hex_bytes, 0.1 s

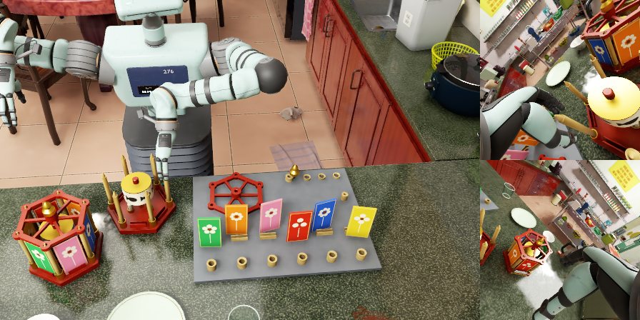R -576 682 919, 0 100 0, 8 0 -100, 81, tips 13 -10 103, 18 89 104, 3 90 105. L -214 868 892, -4 100 2, -5 -2 100, 43, tips 13 -11 105, 18 -68 105, 3 -67 105. Base. Camera 1036, 0 68 73, 100 0 0

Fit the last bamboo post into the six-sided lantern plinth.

8008008008008008000008008008008008008008008008008028007C980080080075E800800800800800800800800800800800800
